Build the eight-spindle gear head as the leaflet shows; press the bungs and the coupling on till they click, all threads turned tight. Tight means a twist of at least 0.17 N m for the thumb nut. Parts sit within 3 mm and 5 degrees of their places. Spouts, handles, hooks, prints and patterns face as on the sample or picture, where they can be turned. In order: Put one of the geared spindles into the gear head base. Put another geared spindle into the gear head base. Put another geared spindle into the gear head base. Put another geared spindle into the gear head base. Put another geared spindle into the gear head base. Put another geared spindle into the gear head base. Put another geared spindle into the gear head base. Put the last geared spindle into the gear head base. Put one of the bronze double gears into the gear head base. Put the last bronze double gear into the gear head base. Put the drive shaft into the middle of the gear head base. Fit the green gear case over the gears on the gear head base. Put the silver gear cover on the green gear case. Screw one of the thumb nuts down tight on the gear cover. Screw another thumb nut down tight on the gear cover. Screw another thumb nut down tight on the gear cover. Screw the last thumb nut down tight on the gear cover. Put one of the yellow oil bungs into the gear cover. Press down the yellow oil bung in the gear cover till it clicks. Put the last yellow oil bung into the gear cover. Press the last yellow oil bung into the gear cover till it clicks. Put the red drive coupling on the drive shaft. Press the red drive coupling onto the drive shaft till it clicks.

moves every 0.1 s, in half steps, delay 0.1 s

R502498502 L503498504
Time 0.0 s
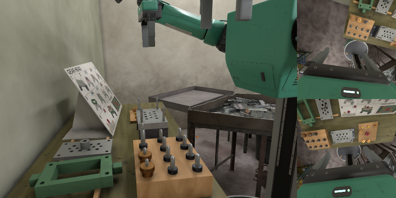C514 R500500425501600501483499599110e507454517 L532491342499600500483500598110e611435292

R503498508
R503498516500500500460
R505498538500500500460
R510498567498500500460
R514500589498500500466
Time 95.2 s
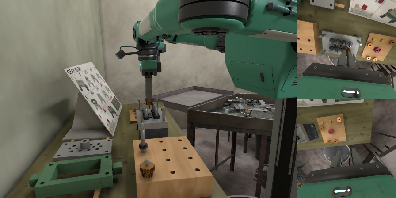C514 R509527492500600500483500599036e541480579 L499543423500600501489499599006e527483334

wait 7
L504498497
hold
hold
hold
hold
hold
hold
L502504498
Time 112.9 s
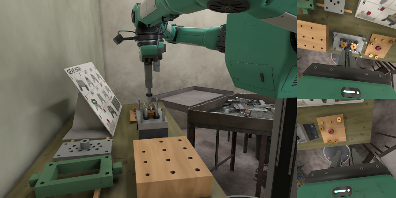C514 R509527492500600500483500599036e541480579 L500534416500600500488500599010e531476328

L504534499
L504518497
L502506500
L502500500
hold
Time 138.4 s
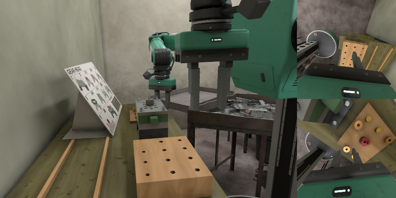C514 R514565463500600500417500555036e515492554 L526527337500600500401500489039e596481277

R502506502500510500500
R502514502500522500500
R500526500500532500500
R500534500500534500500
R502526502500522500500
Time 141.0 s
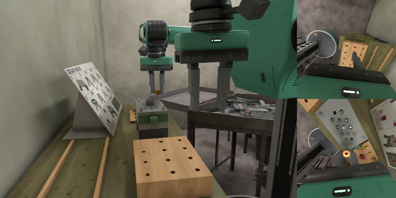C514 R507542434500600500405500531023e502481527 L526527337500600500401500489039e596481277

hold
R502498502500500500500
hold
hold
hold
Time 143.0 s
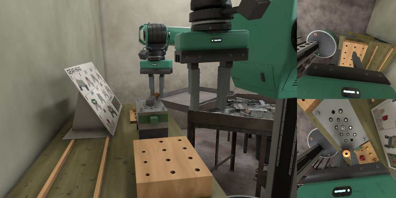C514 R507545434500600500405500531023e502483527 L526527337500600500401500489039e596481277

R500506502498500500500
R500504500
R500506500498508500500
R500506500498548500500
R500506500498590500500e500498500
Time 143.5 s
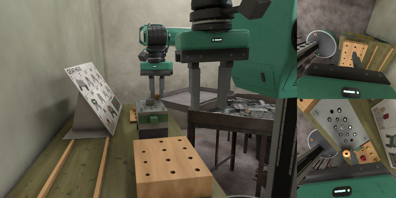C514 R507546434500600500411500545023e502483527 L527527337500600500401500489039e596481277

R500506500498608500500
R500506500498614498500
R500506500496614499500e501500504
R500506500496614501500
R500506500496614499500
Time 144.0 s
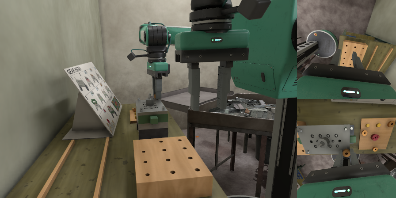C514 R507546434500600501506499600023e502481526 L526527337500600500401500489039e596481277

R500506500496614499500e501502506
R500506500496614501500
R500506500496614501500
R500506500494614501500e502496502
R500504500494614501500
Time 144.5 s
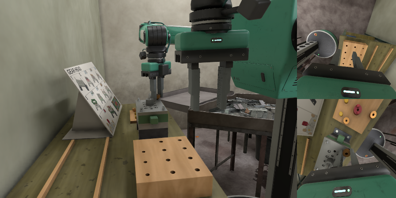C514 R507546434500600501585499552023e502480526 L526527337500600500401500489039e596481277

R500504500496614501500
R500504500496616501500
R500504500496616501500e501496504
R500504500496614501500
R500504500496614503500
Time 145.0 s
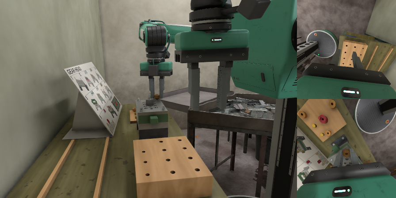C514 R507546434501600501581500441023e502478526 L526527337500600500401500489039e596481277

R500504500496614503500e502492502
R500504500496614503500
R500504500496614503500
R500502500496614503500
R500502500496614501500e502490500
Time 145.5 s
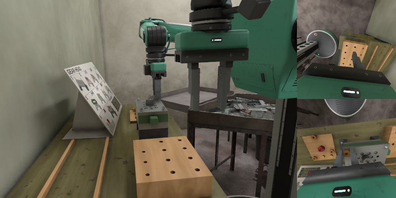C514 R507546434500600501497501400023e503476526 L526527337500600500401500489039e596481277

R500502500496614501500
R500502500496614503500
R500502500496614501500
R500502500496606501500
R500502500496566503500
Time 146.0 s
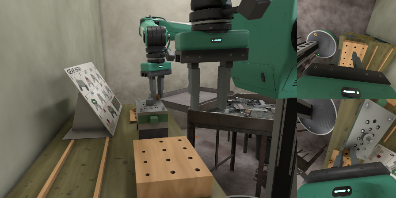C514 R507546434500600501409501458023e503473525 L526527337500600500401500489039e596481277

R500502500496524503500
hold
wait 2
R502498502500500500500
hold
hold
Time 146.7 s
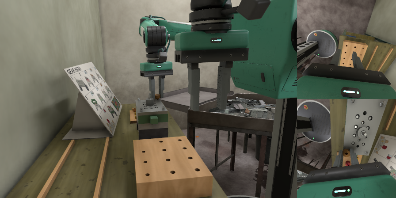C514 R507546434500600501407501462023e503473526 L526527337500600500401500489039e596481277

hold
R500498502500500500510
hold
hold
R502500502
R502500502498482502500
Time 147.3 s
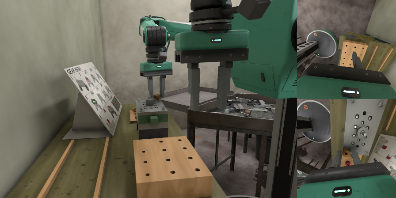C514 R507546434500600501408500460033e503473525 L526527337500600500401500489039e596481277

R502502502498438502500
R500502502498400502500
R500500502500386502500
R502498502500384502500e498508502
R502498502500384502500
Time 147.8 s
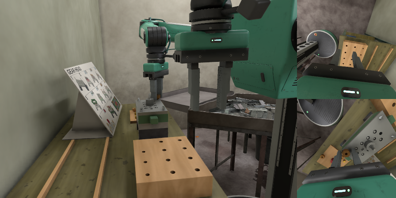C514 R507546434499600499469499405033e503476526 L526527337500600500401500489039e596481277

R502500502502384502500
R500500502502382502500e498510500
R500498502500384502500
R502498502500384502500
R503498504500384502500e500506500
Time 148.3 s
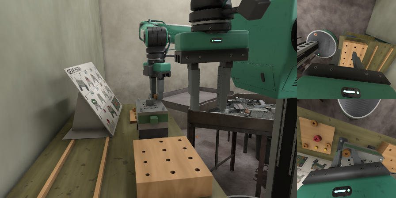C514 R507546434499600500579500439033e502479526 L526527337500600500401500489039e596481277

R501498504500384502500
R500498502500384502500
R502500502502384502500
R502500502502384502500e498506500
R502498502500384500500
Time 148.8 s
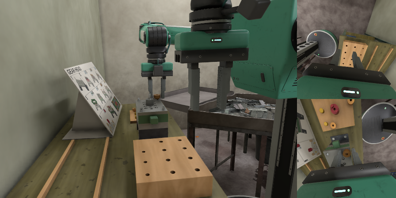C514 R507546434499600499590501543033e502481527 L526527337500600500401500489039e596481277

R502498502500384502500
R502500502502384502500e498504500
R502498502502382502500
R500498502500382502500
R500500502500384502500
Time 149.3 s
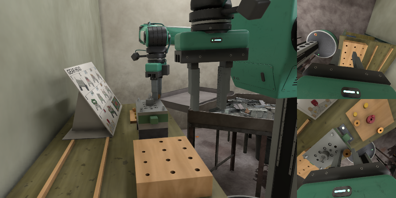C514 R507546434499600499502501600033e502482527 L526527337500600500401500489039e596481277

R501498504502384502500e500502498
R502498502502384502500
R502498502500384502500
R502500502500384502500e500504498
R502498502502384502500
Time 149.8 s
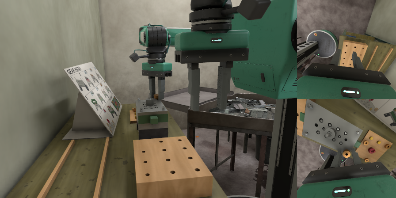C514 R507546434499600499412500547033e502484527 L526527337500600500401500489039e596481277

R502498502502402502500
R500498502500446500500
R500498502500484500467
hold
hold
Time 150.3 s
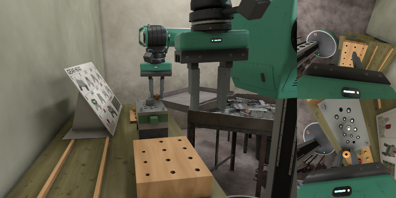C514 R507546434500600500401500513023e502484527 L526527337500600500401500489039e596481277

hold
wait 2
R501500504498550500500
R501500504498600500500e500496502
R501500504498616498500
R502500502498616498500
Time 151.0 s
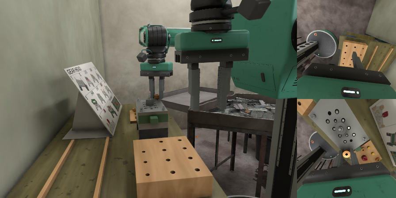C514 R507546434499600500425500566023e502483527 L526527337500600500401500489039e596480277

R502500502498616498500e500498502
R502500502498616498500
R502500502496616499500e502492502
R502500502496616499500
R502500500496616499500
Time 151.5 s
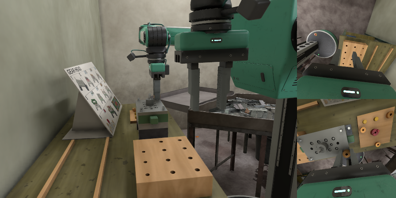C514 R507546434499600501515499599023e502481526 L526527337500600500401500489039e596481277

R502500500496616499500
R502500500494616499500
R502500500494618501500e503494504
R502500498494616501500
R502500498494616501500
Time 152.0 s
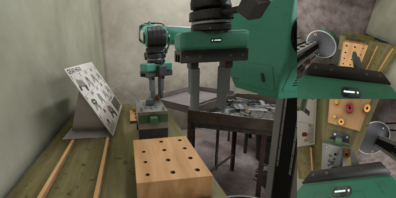C514 R507546435500600501598499520023e502480526 L526527337500600500401500489039e596481277

R500500498494616501500
R500500498496616501500e501496504
R500500498496618503500
R500500498496616503500
R498500498496616503500e502490500
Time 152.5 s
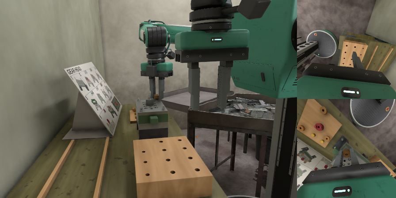C514 R507546434501600501562500421023e502479526 L526527337500600500401500489039e596481277

R498500498496616503500
R498500498496618503500
R498500500496616503500
R498500500496616503500e502490502
R498500500496616503500
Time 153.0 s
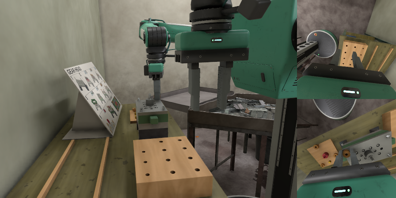C514 R508547434501600500468501405023e503476526 L526527337500600500401500489039e596481277

R498500500496616503500
R498500502496608503500
R498500502498568502500e501492504
R498500502498524502510
hold
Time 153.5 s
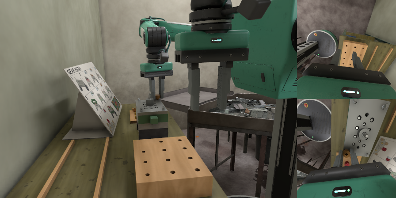C514 R507547434500600500407500462023e503474525 L526527337500600500401500489039e596481277

hold
hold
hold
hold
R502498502500450500500
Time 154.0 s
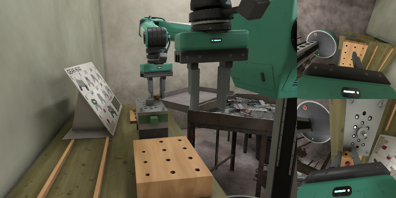C514 R507547434499600500407499462033e503474526 L526527337500600500401500489039e596481277

R502498502500402502500
R500498502500386502500e499510504
R503498504500384502500
R503498504500382502500
R502500502500384502500e498510502
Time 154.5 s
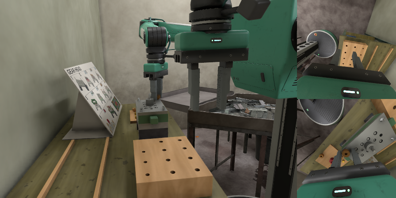C514 R507547434499600499484499401033e503477526 L526527337500600500401500489039e596481277

R500500502502384502500
R500498502502384502500
R500498502500384502500e500508498
R502500502500384502500
R502498502500384502500
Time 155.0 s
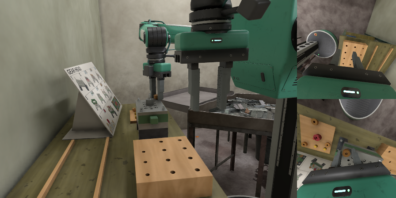C514 R507547434499600500574500433033e502479526 L526527337500600500401500489039e596481277

R502498502500384502500e500506498
R501498504502384502500
R503498504502384502500
R502500502500384500500
R502500502500384500500e500504498
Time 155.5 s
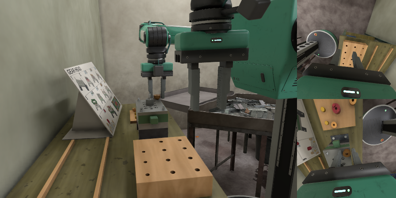C514 R507547434499600500593501537033e502481527 L526527337500600501401500489039e596481277

R500498502500382502500
R502498502500382502500
R502500502502384502500
R500498502502384502500e498504500
R500498502500384502500
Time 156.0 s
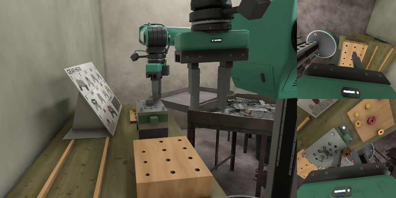C514 R507547434500600500497500600033e502483527 L526527337500600500401500489039e596481277

R503498504500384502500
R503500504502384502500
R500498502502384502500e499500496
R502498500500384502500
R502498502500392502500
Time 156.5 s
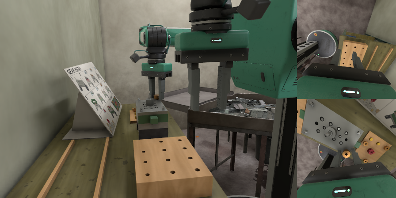C514 R507547434499600500415500552033e502484527 L526527337500600500401500489039e596481277

R503498504500432502500
R500500502500476500467
R500500502
hold
R500498502
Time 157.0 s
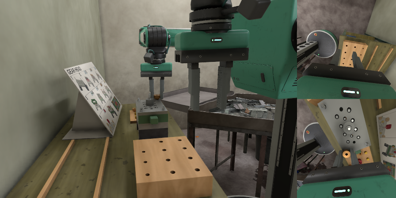C514 R507547434500600499401500513023e502485527 L526527337500600500401500489039e596481277

hold
hold
R500498502500550500500
R500498502500600500500e499492496
R500498502498616498500
R500498502498616498500
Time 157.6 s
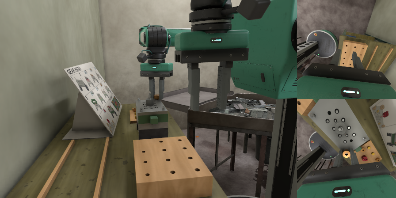C514 R507547434499600500418500558023e502484527 L526527337500600500401500489039e596481277

R502498502498616498500e500496502
R502498502498616498500
R502498502496616499500
R502498502496616499500e502494502
R502498500496616499500
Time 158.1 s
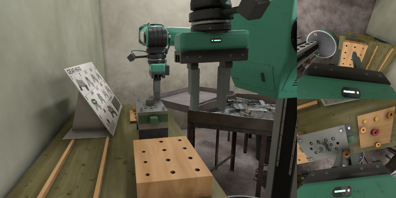C514 R507547434499600501525499597023e502482526 L526527337500600500401500489039e596481277

R502498500494618499500
R502498500494616499500
R502498500494616501500e501498508
R502498500494616501500
R500498498494616501500e503492504
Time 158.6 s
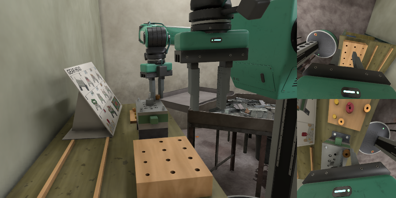C514 R507547435500600502595499531023e502481526 L526527337500600500401500489039e596481277

R500498498494618501500
R500498498494618503500
R500498498496616503500
R500498498496616503500
R500498500496616503500e502488500
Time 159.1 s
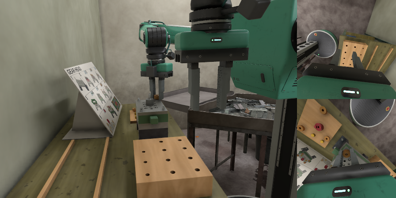C514 R507547434501600501570500429023e502479526 L526527338500600500401500489039e596481277

R498498500496616503500
R498498500496616503500
R498498500496618503500
R498498500496618503500e502490500
R498498500496616503500
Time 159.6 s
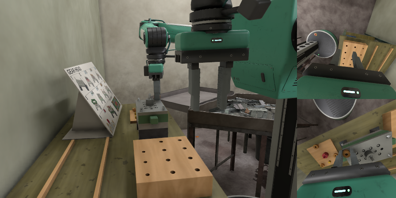C514 R507547434501600501467501406023e503476526 L526527337500600500401500489039e596481277

R498498500496616503500
R498498500496608503500
R498498502496568503500
R498498502498522502510
Re500496502
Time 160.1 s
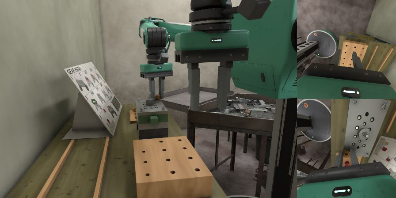C514 R507547434501600501407501462023e503475525 L526527337500600500401500489039e596481277

R500498502496500503500
hold
hold
hold
R502498502500450500500
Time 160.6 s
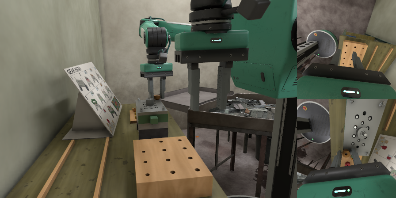C514 R507547434499600499407499463033e503475526 L526527337500600500401500489039e596481277

R502500502502400502500
R501500504502384502500e498508500
R500500502500384502500
R502498502500384502500
R503498504500384502500e500508500
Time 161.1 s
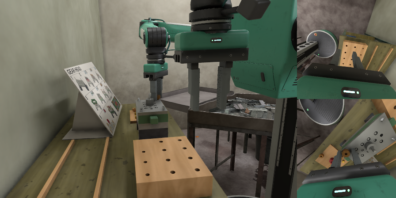C514 R507547434500600500485499401033e503478526 L526527337500600500401500489039e596481277

R500498502500384502500
R502498502500384502500
R502498502500384502500e498508502
R501500504500384502500
R500500502502384502500
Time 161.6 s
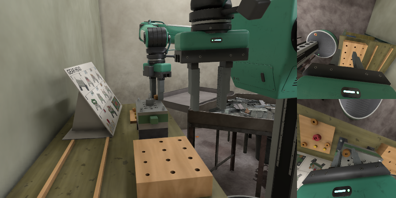C514 R507547434499600499581500442033e502479527 L526527337500600500401500489039e596481277

R502500502502384502500
R502498502500384502500e500504500
R503498504500382502500
R503498504500384502500
R502498502500384502500
